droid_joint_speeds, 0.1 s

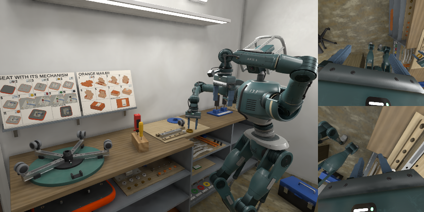R joints 85 70 -98 129 80 -74 2, 356 -245 893, 7 10 -99, 85 -52 0, 43. L joints 144 38 -120 91 130 -97 44, 430 213 1202, 0 0 -100, 0 -100 0, 110. Torso joints 386. Base. Camera 964 1003 1408, -26 -93 -25, -96 27 1

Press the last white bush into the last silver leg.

[-0.06, 0.15, 0.03, 0.05, -0.11, 0.06, 0.48, 0.64, 0.00, 0.00, 0.00, 0.01, 0.00, 0.00, 0.01, 0.00, 0.000, 0.000, 0.000, 0.00]
